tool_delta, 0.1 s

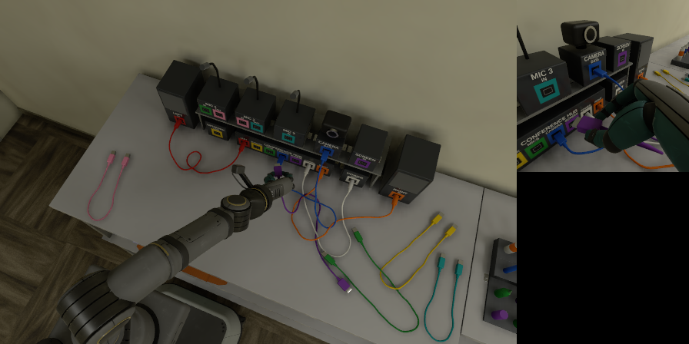R 41 860 394, -3 71 70, 100 0 5, 7, tips 13 26 104, 13 53 105, 6 38 52. Base. Camera 1000, -1 91 42, 100 1 0

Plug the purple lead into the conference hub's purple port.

R503512509488499512493t501514496i502486495m500500500 B500500500
